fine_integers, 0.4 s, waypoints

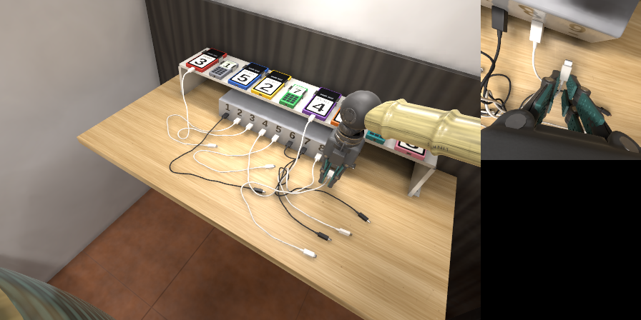R 676 -375 845, 0 0 -100, -39 -92 0, 15. Camera 145 -172 1427, 68 7 -73, 16 -98 6
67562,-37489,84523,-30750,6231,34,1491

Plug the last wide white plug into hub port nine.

68810,-37652,84554,-30748,6248,32,10
